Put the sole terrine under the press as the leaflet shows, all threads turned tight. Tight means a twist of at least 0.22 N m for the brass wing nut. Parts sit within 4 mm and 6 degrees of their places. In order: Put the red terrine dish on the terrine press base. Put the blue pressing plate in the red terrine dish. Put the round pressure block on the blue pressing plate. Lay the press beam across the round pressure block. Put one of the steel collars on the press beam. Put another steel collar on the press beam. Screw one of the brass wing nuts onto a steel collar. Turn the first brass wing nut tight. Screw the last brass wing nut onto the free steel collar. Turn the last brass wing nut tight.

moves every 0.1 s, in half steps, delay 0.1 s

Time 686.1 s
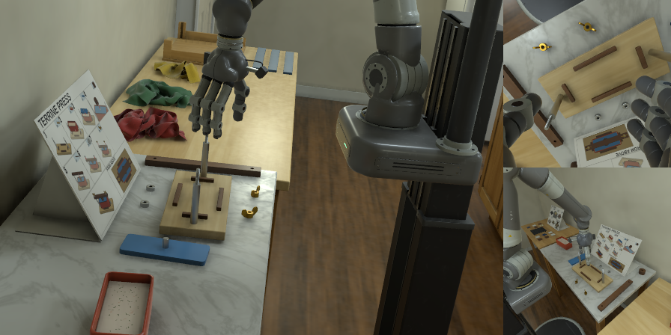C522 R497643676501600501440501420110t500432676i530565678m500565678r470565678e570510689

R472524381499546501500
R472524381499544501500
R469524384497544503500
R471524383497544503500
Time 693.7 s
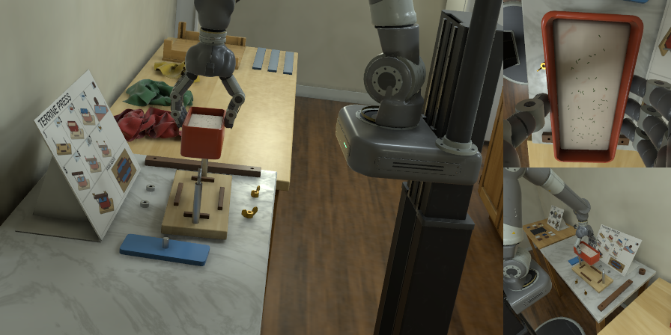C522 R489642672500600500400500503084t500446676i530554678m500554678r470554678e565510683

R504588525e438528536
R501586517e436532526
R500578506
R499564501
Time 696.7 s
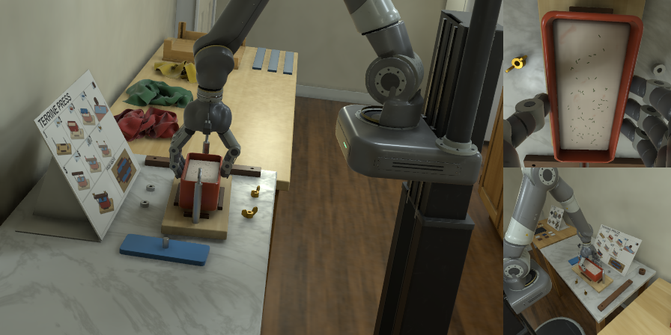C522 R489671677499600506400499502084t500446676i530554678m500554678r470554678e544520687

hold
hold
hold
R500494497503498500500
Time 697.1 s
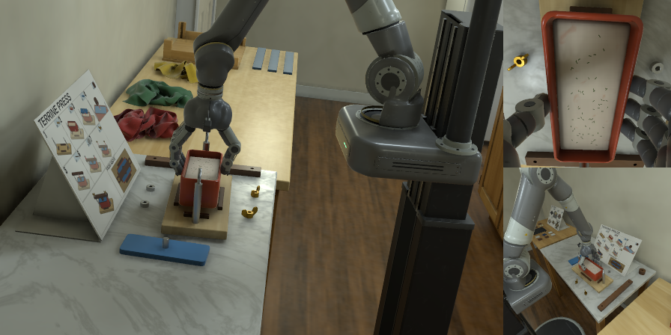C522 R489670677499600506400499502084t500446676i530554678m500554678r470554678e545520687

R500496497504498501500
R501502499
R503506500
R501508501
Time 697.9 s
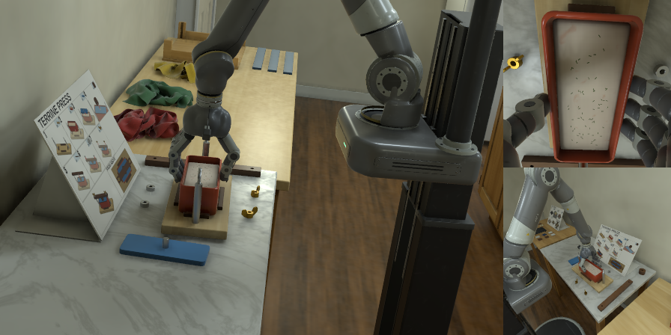C522 R489674677499600508400499501084t500446676i530554678m500554678r470554678e541522686

hold
R501500499t500514499i500493500m500493500r500493500
Rt500501500i500499500m500500501r500500501
Rt500499500i500502500m500502500r500502500
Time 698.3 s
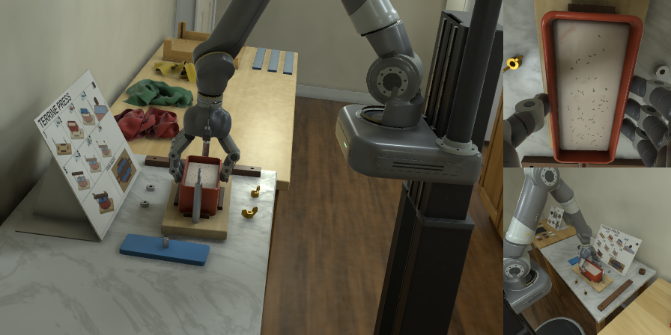C522 R489674677498600508400498501087t500445676i530554678m500555679r470555679e541522685

Rt500497500i500503500m500502500r500503500
Rt500497500i500504500m500504500r500504500
Rt500492500i500507500m500507500r500506500
Ri500505500m500505500
Rm500503499
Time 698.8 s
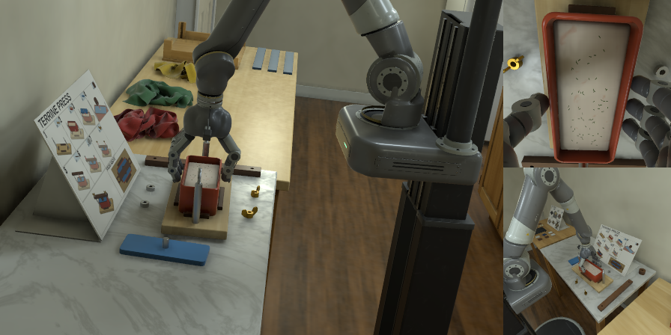C522 R489674677499600508400499501099t500439676i530561678m500561679r470561679e541522686

hold
hold
R500492500
R500482500
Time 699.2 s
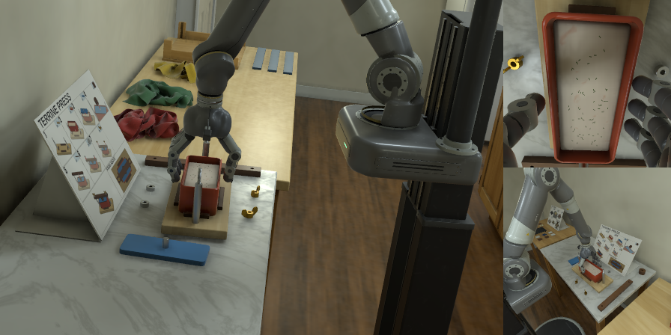C522 R489674677499600508400499501102t500436676i530561678m500562678r470562679e542521686

R501470501
R501460501
R500460500
R500468500
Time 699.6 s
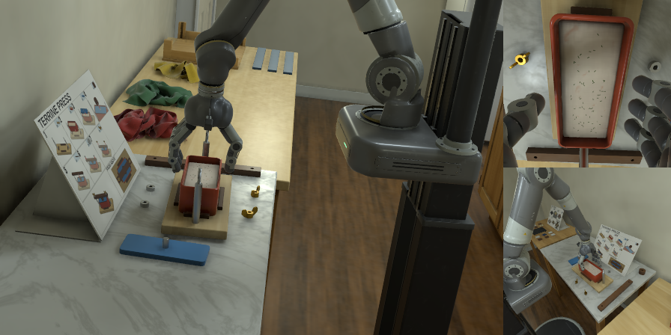C522 R489666677499600508400498501102t500436676i530561678m500562678r470562679e548518685

R500480500
hold
R499498501
hold
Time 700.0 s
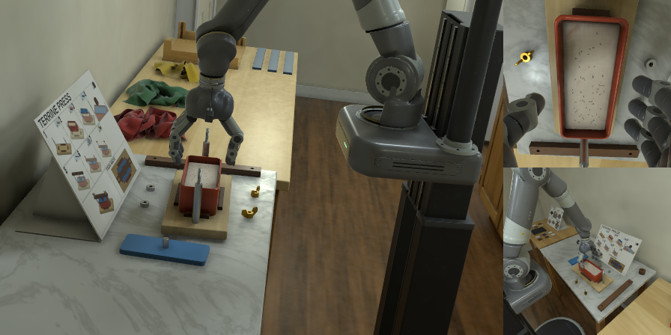C522 R489663677499600508400499501102t500436676i530561678m500562678r470562679e550517685

R500500500
R501498493t500511499i500493499m500491500r500493499
R502496483t500514499i500489499m500488500r500489499
R502496467500502500500t500512500i500488500m500488500r500489500
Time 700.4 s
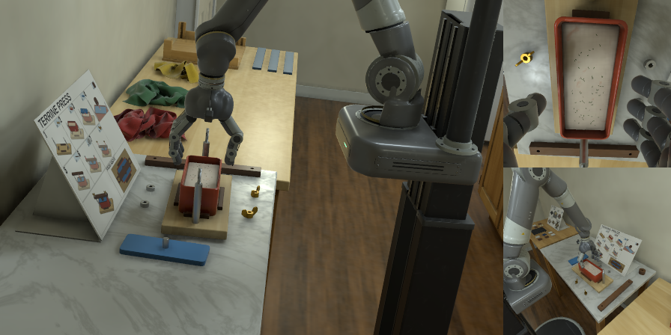C522 R489663675499600507400499501088t500444676i530556678m500555678r470556678e550516684

R504500450499502501500i500487500m500488500r500488500
R504502429499502504500t500503500i500488500m500488500r500488500
R506504412499504504500t500507500i500488500m500488500r500488500
R504508399496504504500t500511500i500488500m500488500r500488500
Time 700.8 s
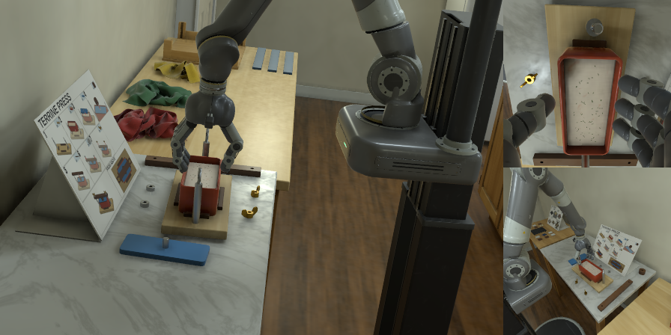C522 R490663660497600507400497504067t500450676i530541678m500541678r470542678e549516678

R495510394495504506500t500512500i500488500m500488500r500488500e480512469
R483510396495506506500t500512500i500488500m500489500r500488500
R467508401495506506500t500512500i500495500m500495500r500495500
R458514406496504504500t500511500i500496500m500496500r500495500
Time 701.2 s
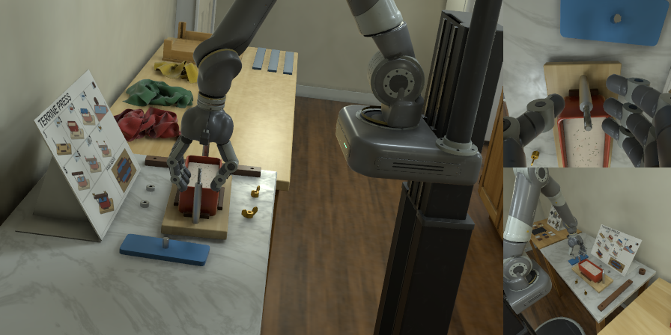C522 R486665637493600504401493508041t500464676i530528678m500528678r470529678e543520670

R452522412496504504500t500503499
R456530426496504504500t500509497i500493499m500492499r500492499
R466540442496502504500t500503499i500499500m500499500r500499500
R475546462496502504500t500509498i500497499m500497499r500497499
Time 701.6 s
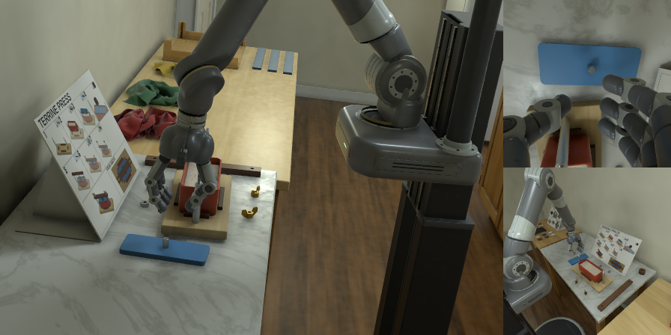C522 R477672620491600502401491511028t500472674i530524677m500524678r470524678e532529661

R483550483t500499501i500501500m500501500r500501500
R491544495i500502500m500502500r500502500
R497532500t500497502i500502501
R500516503
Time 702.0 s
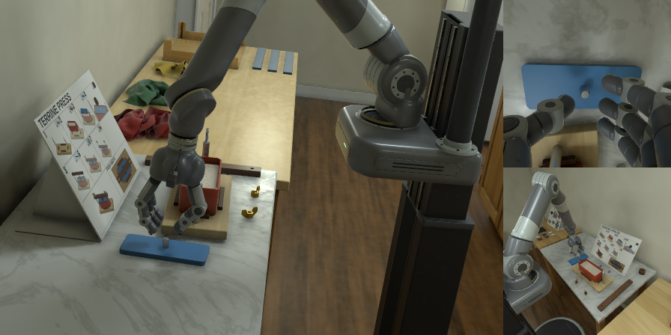C522 R474682617490599502401490512030t500472675i530526678m500525678r470526678e527535656

R501506501
hold
hold
hold
R499518501t500506500i500495500m500496501r500496501
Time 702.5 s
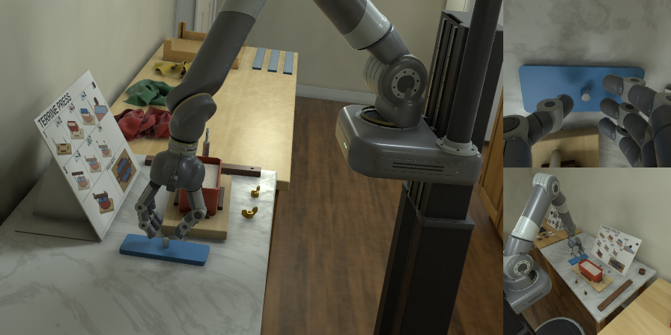C522 R474683617490599501401489512031t500472676i530526678m500526678r470526678e526535656

R499534501
R500534500t500506500i500495500m500496500r500495500
R500524500t500506500i500495500m500494500r500494500
R501514501t500506500i500495500m500494500r500494500
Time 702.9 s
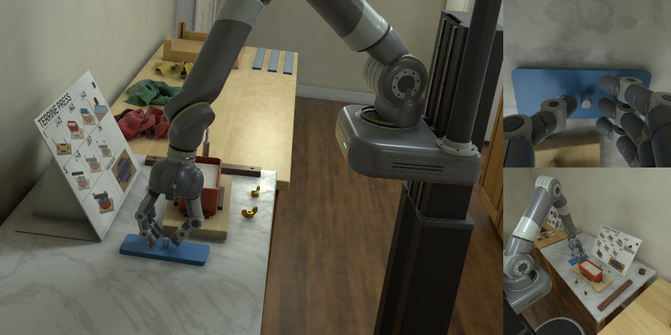C522 R474689617490599501401490512022t500477676i530521678m500522678r470522678e523539654

Rt500506500i500495500m500495500r500495500
Rt500505500i500495500m500494500r500494500
Rt500502500i500495500m500494500r500494500
Rt500500499i500495500m500499500r500494500
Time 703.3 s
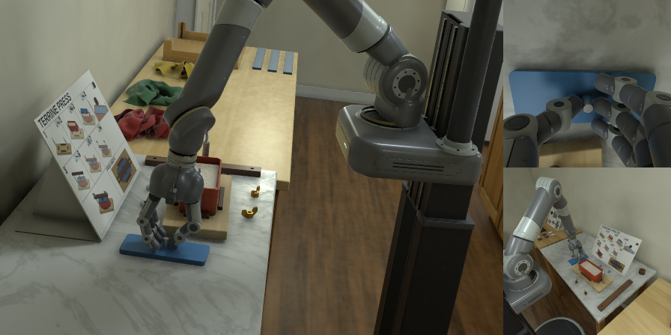C522 R474690617490599501401490512011t500482676i530515678m500517679r470515678e523539653

Ri500495500m500500499r500494500
Ri500494500r500494500
Ri500499500m500497499r500499500
Rt500504499i500499499m500495499r500499499
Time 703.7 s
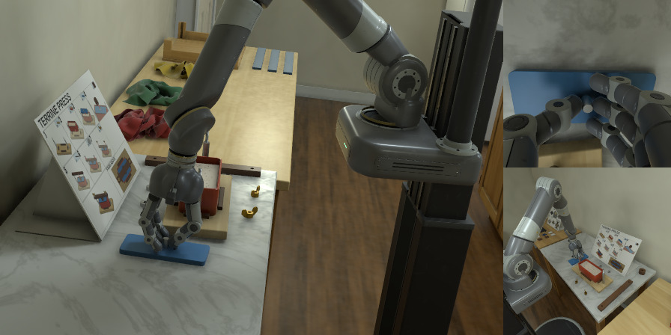C522 R474690617490599501401490512012t500482675i530509678m500517679r470508679e523539653

Rt500507498i500499498m500494498r500498498
Rt500509497i500497498m500493498r500497498
Ri500498499
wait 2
R499486501t500503499i500502501m500494498r500501501
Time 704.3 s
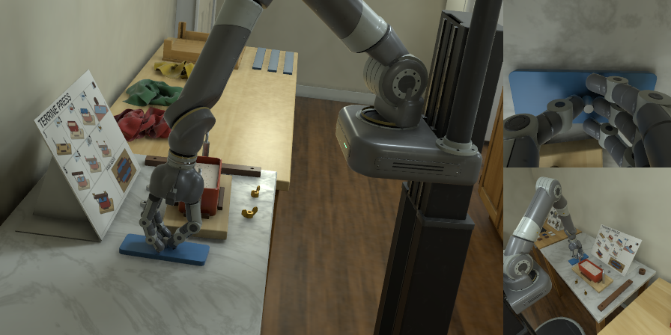C522 R474690617489599501401489512009t500484675i530507676m500516679r470506676e523539653

R497470503500502500500t500502500m500495499r500502501
R498448509500510500500t500502499m500494498e519472527
R497428519499522499500m500495498e529462534
R493408529498538496500t500504498m500495498
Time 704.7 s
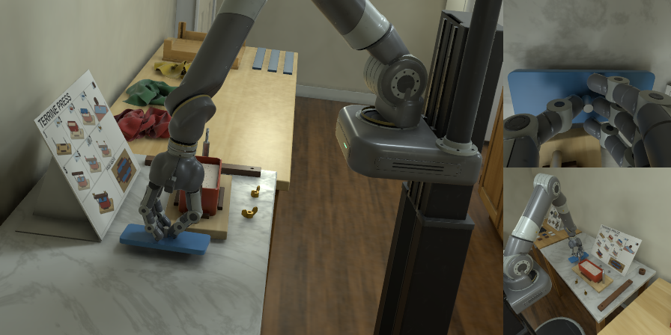C522 R474679619490599502403489521010t500483676i530509677m500516679r470508677e528533658

R493394534498550496500t500505498i500499500m500494498r500499500
R494390543500560497500t500506498
R494392551500568497500r500498499
R496406561500568497500t500507497i500499499m500493497
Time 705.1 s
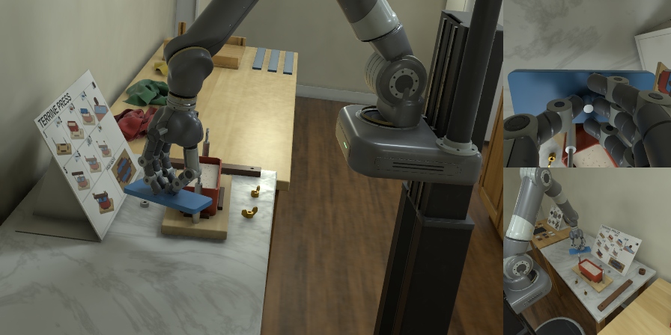C522 R473656629493600504421492561010t500484675i530508677m500516679r470507677e542521664

R500422569501566499500i500499499m500492497
R506450578501562499500t500507497i500498499
R513474584501556499500i500499500r500499500
R523492598503558497500t500507498
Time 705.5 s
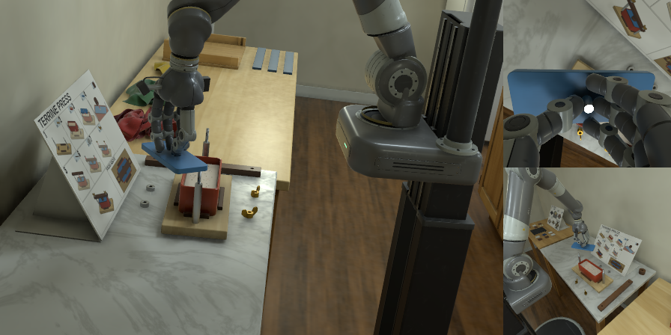C522 R474644646496600507458492590009t500484675i530506676m500517679r470506677e551516667

R532500609504560498500
R540510605504552501500
R544520592504540501500
R540538573503524500500
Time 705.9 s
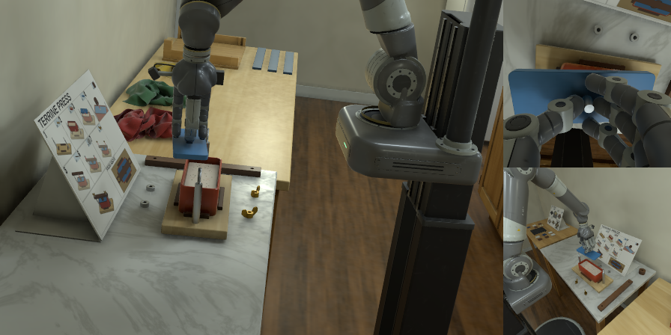C522 R483646669500599510496490599009t500484675i530506676m500517679r470505677e557513671

R531556552500510500500i500499500m500490497r500499500
R523566531e470514513
R515562513e464516508
R507544504e472514499
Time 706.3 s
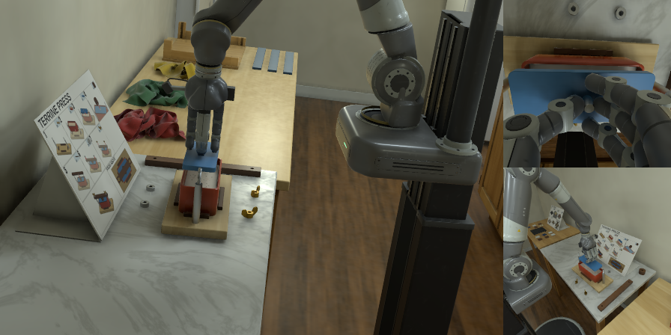C522 R488660677500600510501490600009t500484675i530506676m500517679r470504677e551515674

R503524500e483508498
R503510500e493504499
Re500502500
hold
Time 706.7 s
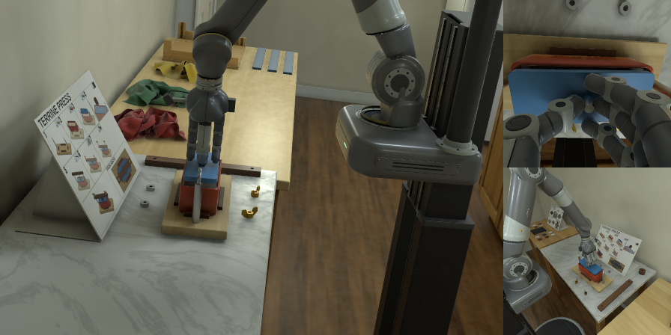C522 R489664677500599510501490599009t500484676i530506676m500517679r470504677e549517674

hold
R500500500506500500500
R499504499508500500500
R500510497506500500500
